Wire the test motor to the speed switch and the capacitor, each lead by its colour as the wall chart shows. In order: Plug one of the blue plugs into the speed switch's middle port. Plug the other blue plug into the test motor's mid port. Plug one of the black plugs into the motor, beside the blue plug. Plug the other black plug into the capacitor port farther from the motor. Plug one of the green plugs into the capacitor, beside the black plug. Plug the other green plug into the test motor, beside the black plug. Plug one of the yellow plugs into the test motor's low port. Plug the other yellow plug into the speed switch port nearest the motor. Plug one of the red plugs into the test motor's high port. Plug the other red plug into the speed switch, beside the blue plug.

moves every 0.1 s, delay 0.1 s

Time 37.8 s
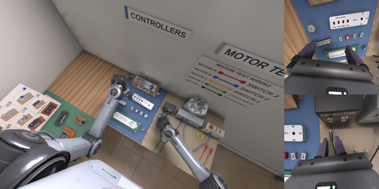C569 R540733293516590541593500464026e570643201 L470699326506600499563496423094e434652243

R502514507
R503508504
R501503502
hold
hold
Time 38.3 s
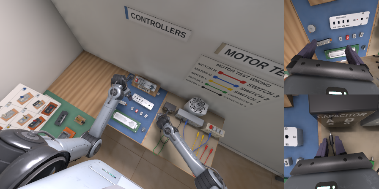C569 R541739295516590541593500464026e568643204 L470699326506600499563496423094e434652243

R500500500500500500475
hold
hold
hold
hold
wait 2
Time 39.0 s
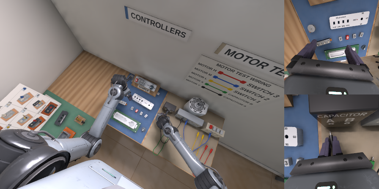C569 R541739295516590541593500464012e568643204 L470699326506600499563496423094e434652243

hold
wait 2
R499491498
R499482497500501500500
R500480498500506500500
R501483499500510500500
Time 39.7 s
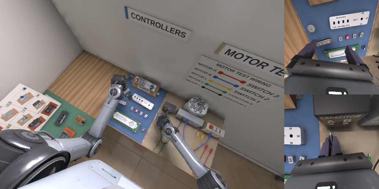C569 R541732295518590540591500459012e570642201 L470699326506600499563495423094e434652243

R500490501500509500500
R501496501500507500500
R501499501500504500500
hold
hold
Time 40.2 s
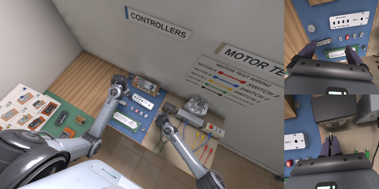C569 R541730295522590538587500451012e569643201 L470699326506600499563496423094e434652243

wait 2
R502500504
R504500507
R505499509
R505500508
R504499508
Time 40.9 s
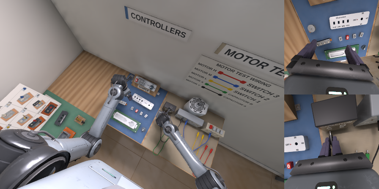C569 R543730298522590538587500451012e569643203 L470699326506600499563496423094e434652243

R504499508501500500500
R505497511502501499500
R507496513503501499500
R507495514503500499500
R509494517504500498500
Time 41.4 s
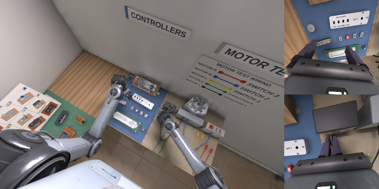C569 R545730300522590538587500451012e568642206 L470699326506600499563495423094e434651243

R511493520505500498500
R511493521505501498500e500498506
R511492521e499499505
R510492519
R507493513504501499500
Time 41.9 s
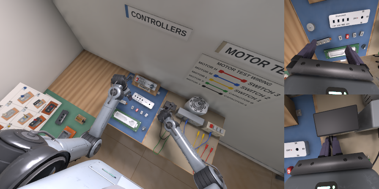C569 R546730302523589539587499451012e568642207 L469699325506600499563495423094e434651243

R504495507503501500500
R500498501501501501500
R498500496500500501500
R497500495499500500500
hold
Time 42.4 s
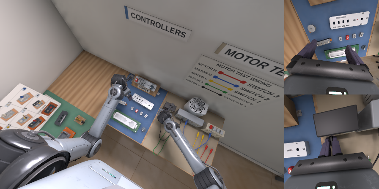C569 R545730301522589539587500451012e568643205 L470698326506600500563496423094e434652243

R497501495
hold
R500500499500500500500
hold
hold
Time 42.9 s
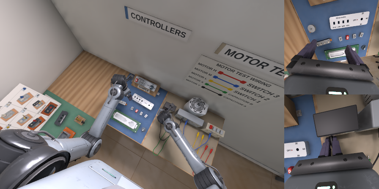C569 R545730302522589539587500451012e568642205 L470699326506600499563496423094e434652243

R499500498
R500500500
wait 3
R500500500500500500514
hold
hold
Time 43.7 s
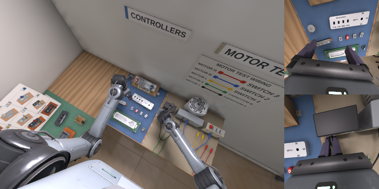C569 R545730302522589539587500451012e568642206 L470699326506600499563496423094e434652243

hold
hold
hold
hold
R499495497
R497488494
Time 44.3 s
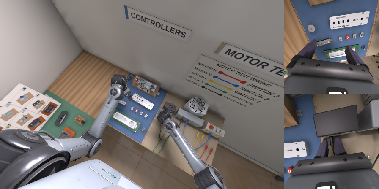C569 R545729301522589539587500451026e568642205 L470698326506600499563496423094e434652243

R498485485
R500484475500501500500
R502489465501502500500
R503497458501502499500
R504502456501503499500
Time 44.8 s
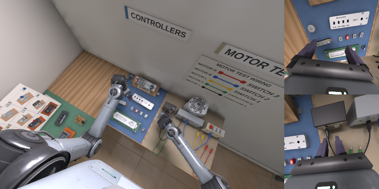C569 R545723286523589539586500449026e577641193 L470699326506600499563495423094e434652243

R504502456502503499500
R503502459502502499500
R503502464501502499500
R502501473e510494489
R502501480501501499500e506496492
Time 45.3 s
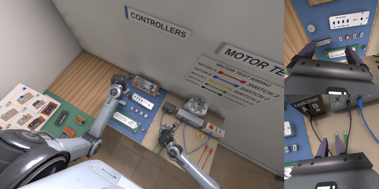C569 R546724266526588540584500446026e587636183 L470699326506600499563495423094e434652243

R501501488e504497496
R500500495
R500500500
R500500500
hold
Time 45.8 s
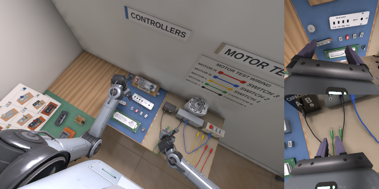C569 R547724262527587541584500445026e588635182 L470699326506600499563496423094e434652243

hold
R500502501
R502509504498502502500
R504518507496503503500
R505524508495503503500
R505525509496503503500
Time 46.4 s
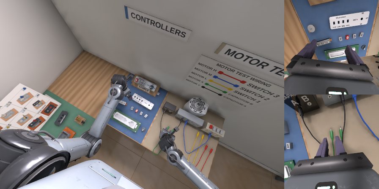C569 R548729264526589537582500443026e583639181 L470699326506600499563496423094e434652243

R506522508497502502500
R505517506
R503510504
R501504501
hold
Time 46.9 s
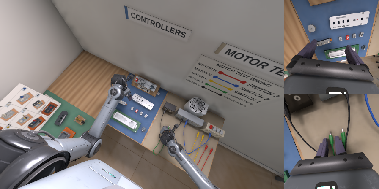C569 R550739267524591533581500441026e579641184 L470699326506600499563496423094e434652243

hold
R500500500500500500475
hold
hold
hold
hold
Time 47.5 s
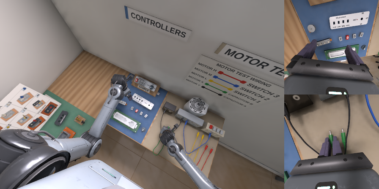C569 R550739267524591533581500441011e579641184 L470699326506600499563496423094e434652243

hold
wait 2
R500489500
R499479503
R500478517500498500500
R500483533500495500500
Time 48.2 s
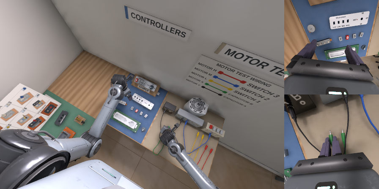C569 R550732270524591533581500442011e580640184 L470699326506600499563495423094e434652243

R499490542500494500500
R498498540500494500500
R499501532500495500500
R500501523500496500500
R500500512
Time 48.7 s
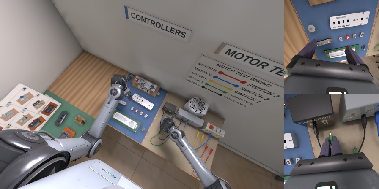C569 R550730289521591536587500450011e575642196 L470699326506600499563496423094e434652243

R500500504
hold
hold
hold
R502500504e497502500
R504500507
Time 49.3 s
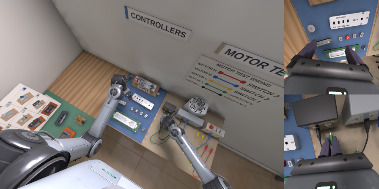C569 R550730290520591536587500451011e574642197 L470699326506600499563496423094e434652243

R504500508
R505499508
R505499508
R505499508501500500500
R505498509502500499500
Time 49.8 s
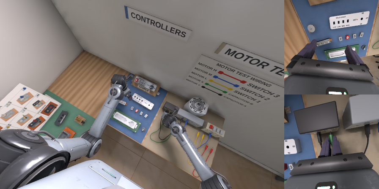C569 R552730294520591536587500451011e573642199 L470698326506600499563496423094e434652243

R506497511
R508496514503500498500
R510494517504500498500
R511493519505500498500
R511492521
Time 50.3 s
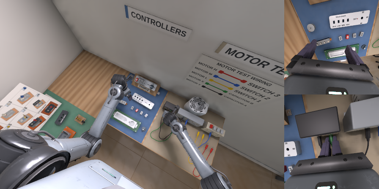C569 R553730297521591536588499452011e574641202 L470699326506600499563495423094e434651243

R512492521505501498500
R511492520
R508493515504501499500
R505495509503501500500
R501497503502501501500
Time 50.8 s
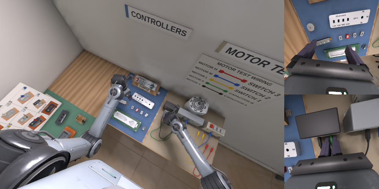C569 R553730297521591536587499451011e574641202 L470699326506600499563495423094e434651243

R499500498500500501500
R498500497500500500500
hold
hold
R500500499
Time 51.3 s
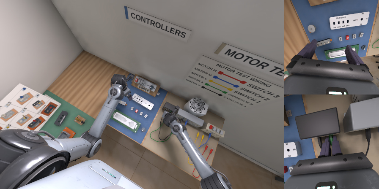C569 R553730296521591536587500451011e573641201 L470698326506600499563496423094e434652243

hold
hold
hold
R500500500
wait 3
R500500500500500500514
hold
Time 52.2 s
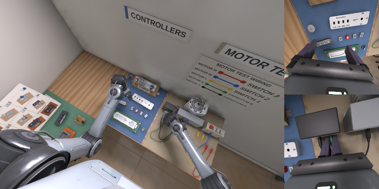C569 R553730296520591536587500451011e573641201 L470698326506600499563496423094e434652243

hold
hold
hold
R499495498
R497487495
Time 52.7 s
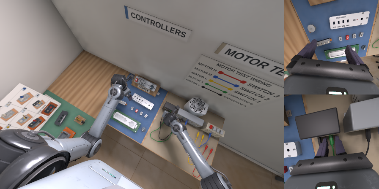C569 R553728296520591536587500451025e574641200 L470698326506600499563496423094e434652243

R498484485
R500485474501500500500
R502490463501500499500
R503497457502499499500
R503501455503499499500
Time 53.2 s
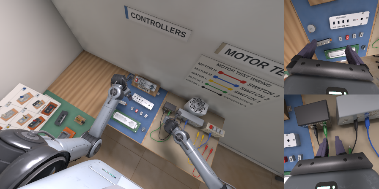C569 R553723281521590538587500452025e583639187 L470698326506600499563495423094e434652243

R504502454502499498500
R503501458502500498500
R503501464502500499500e514489481
R502501473
R501502479501499500500
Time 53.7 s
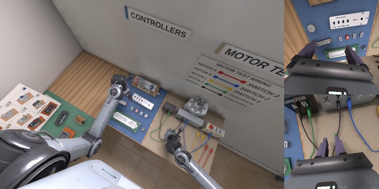C569 R554723258522588542588500452025e593632175 L470698326506600499563495423094e434652243

R501501488
R501500495
hold
hold
hold
R500501501
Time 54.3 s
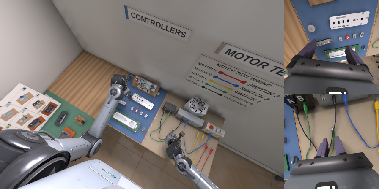C569 R555724256522588542588500453025e594630174 L470698326506600499563496423094e434652243

R501502509499502500500
R503503518497503501500
R505505528496504502500
R507509533495504503500
R507516527496503503500
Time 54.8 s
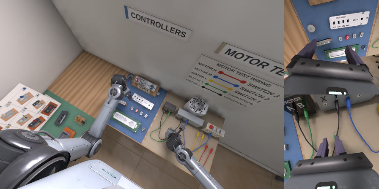C569 R557726267522591536585500448025e588636179 L470698326506600499563496423094e434652243

R507521517498502501500
R510519507
R512514500
R513507495
R512504493
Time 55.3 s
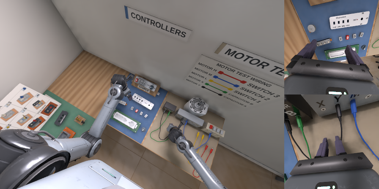C569 R563735271522591534584500446025e585638183 L470698326506600499563496423094e434652243

R507507494
R501511495
R493508491
R490503485
R490501482
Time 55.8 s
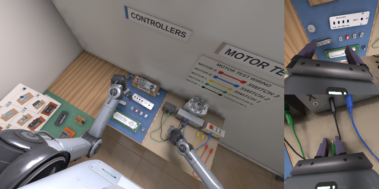C569 R561738265522591534584500446025e585637181 L470698326506600499563496423094e434652243

R490500484
R493500490
R498500496
hold
hold
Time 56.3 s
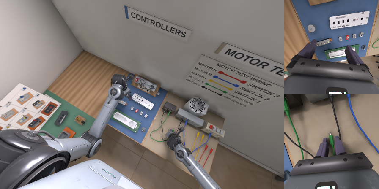C569 R559738261522591534584500446025e586637179 L470698326506600499563496423094e434652243

R500500500500500501475
hold
R500500500500500500500
hold
hold
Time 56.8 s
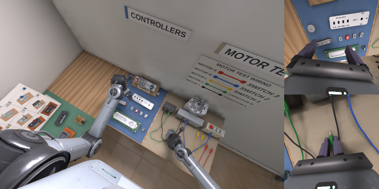C569 R559738261521591534584500446012e586637178 L470698326506600499563496423094e434652243

hold
hold
hold
R500490500
R500479500
R501468503
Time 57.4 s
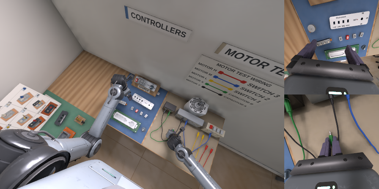C569 R559732261522591534584500446012e588636177 L470698326506600499563496423094e434652243

R503464509500499500500e507494492
R508474525500498500500e499501503
R513490538499497500500
R513502540500497500500
R511509531500498500500
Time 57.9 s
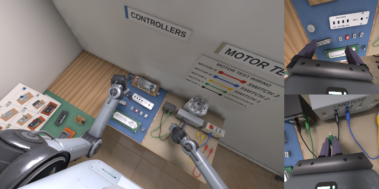C569 R564724276520591535586500450012e587636182 L470698326506600500563496423094e434652243

R507514517
R504515509500499500500
R501510504
R501504501
hold
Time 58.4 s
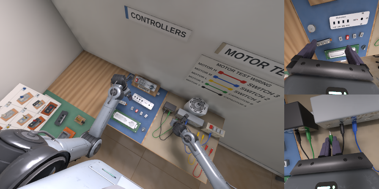C569 R566730281520592535587500451012e585637187 L470698326506600499563496423094e434652243

hold
R500500500
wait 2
R502500504
R504500508
R505499509
R504499508
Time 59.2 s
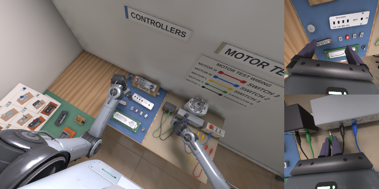C569 R567730283520592535587500451012e584637189 L470698326506600499563496423094e434652243

R504500508
R505499509501500499500
R505497510502500499500
R506496512503500499500
R508495514504500499500
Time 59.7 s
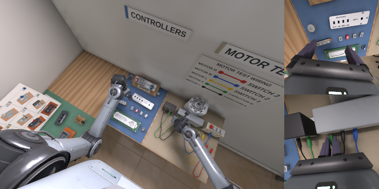C569 R569730286520592535587499451012e584637192 L470698326506600499563495423094e434652243

R509494517504501498500
R511493520504501498500
R511492521505501498500
R512492521
R511492519
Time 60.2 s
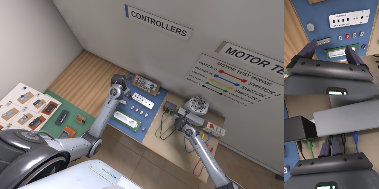C569 R570730288521591536587499452012e584637194 L469699325506600499563495423094e434651243

R507493513504501499500
R504495507503501500500
R501497501501501500500
R498500496500500500500
R497500495500500500500
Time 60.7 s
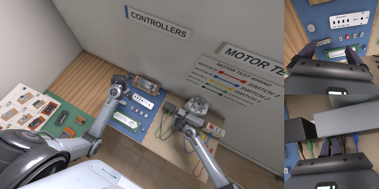C569 R570730288520591535587500451012e584637193 L470698326506600499563496423094e434652243

hold
hold
R499500498500500500500
hold
hold
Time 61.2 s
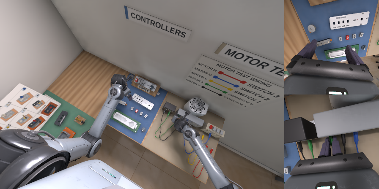C569 R570730288520591536587500451012e584637193 L470698326506600499563496423094e434652243

R499500498
R500500499500500500500
hold
hold
hold
R500500499500500500514
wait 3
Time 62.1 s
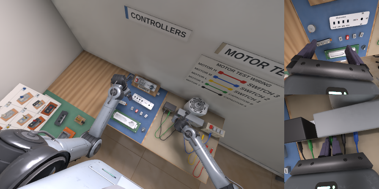C569 R570730288520591537587500451014e584637192 L470698326506600499563496423094e434652243

hold
hold
hold
R499495498499500500500
R497487495
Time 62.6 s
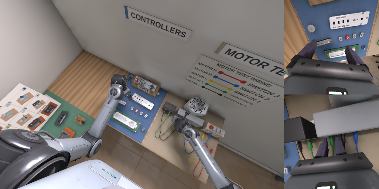C569 R569729287520591536587500451026e584637192 L470698326506600499563496423094e434652243

R504483488
R516484479500501500500
R528490472501501499500
R533497470503501499500
R535501468503501499500
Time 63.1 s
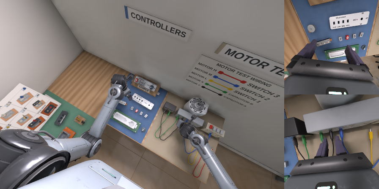C569 R579723275522590537586500450026e593631179 L470698326506600499563495423094e434652243

R535501467502501499500
R535501468502502498500
R536501468503502498500
R532501470
R528501474502501499500
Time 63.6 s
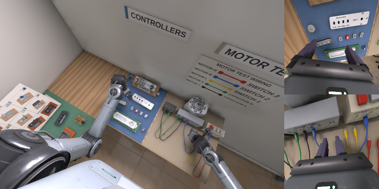C569 R600723256525588541585500447026e602621165 L470698326506600499563495423094e434652243

R522501481
R516501485501501499500
R510500491
R504500496
hold
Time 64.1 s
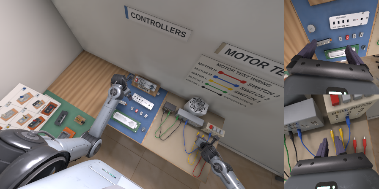C569 R606724251527587542584500446026e604616160 L470698326506600499563495423094e434652243

hold
hold
R502509503498498501500
R505519506496497502500
R506524509496497503500
R505525509496497503500
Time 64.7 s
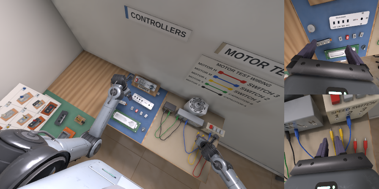C569 R608730253523589539586500449026e602620165 L470698326506600499563496423094e434652243

R505522507497498502500
R504517506
R502511504
hold
hold
